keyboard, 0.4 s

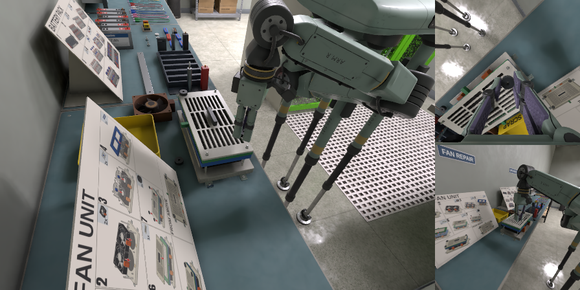R 103 364 433, -1 100 0, -39 0 -92, 23. Base. Camera 513, 7 70 71, 100 -9 0

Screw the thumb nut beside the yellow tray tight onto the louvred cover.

> d11 f19 s5 q7 x8
